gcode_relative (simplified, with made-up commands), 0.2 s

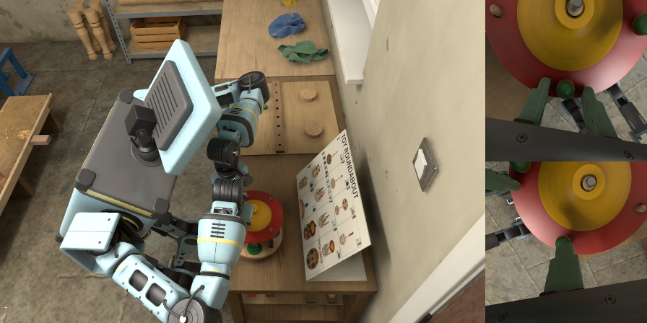R 389 -102 203, 0 10 -99, 100 -9 -1, 0. L 368 12 177, 12 -12 -99, -72 -69 0, 40. Base. Camera 550 -625 1190, -14 61 -78, 99 14 -6

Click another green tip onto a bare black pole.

T2 G91 G1 X0.6 Y6.9 Z17.6
